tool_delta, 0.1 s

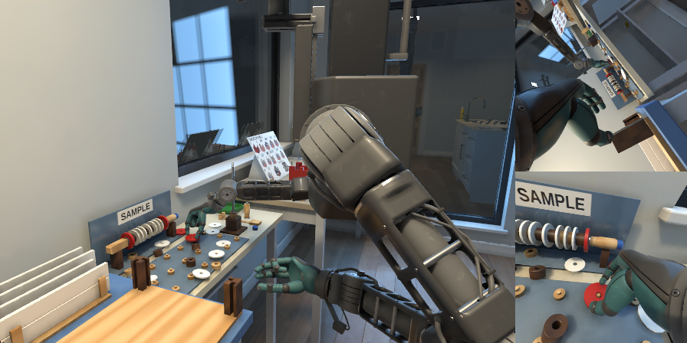R -251 525 1251, -26 91 -32, -78 -1 63, 25, tips 16 19 124, 15 72 125, 6 45 63, -10 42 56. L 11 428 745, -100 2 -8, 8 1 -100, 45, tips 15 -17 124, 24 -77 126, 7 -77 125, -10 -40 66. Base. Camera 557, 0 22 98, 100 0 0

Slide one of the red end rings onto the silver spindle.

R510499472500500500485t500517497i502484496m500500500r500500500 L500500500500500500499t500500500i500500500m500500500r500500500
